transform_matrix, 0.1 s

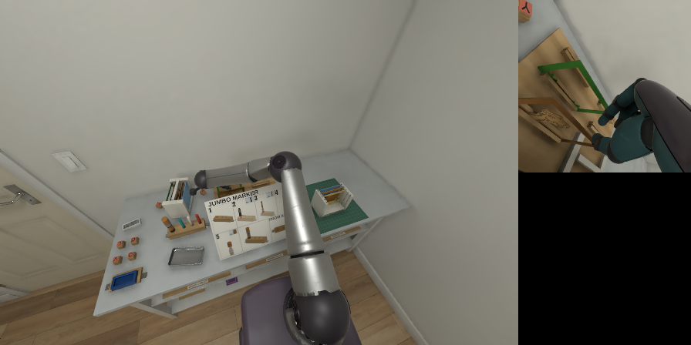R 646 210 153, 4 -52 -85, 99 13 -4, 4, tips 15 33 124, 16 61 126, 6 43 74, -10 40 66, -21 39 60. Base. Camera 24 143 857, 70 -11 -71, -15 -99 0
matrix: -0.135 0.990 0.037 0.646 0.844 0.134 -0.519 0.210 -0.519 -0.039 -0.854 0.153; gripper: 0.004; thumb: 0.015 0.033 0.124; index: 0.016 0.061 0.126; middle: 0.006 0.043 0.074; ring: -0.010 0.040 0.066; little: -0.021 0.039 0.060
base: 0.000 0.000 0.000

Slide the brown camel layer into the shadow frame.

matrix: -0.134 0.990 0.038 0.646 0.844 0.134 -0.518 0.209 -0.518 -0.038 -0.854 0.153; index: 0.015 0.060 0.126
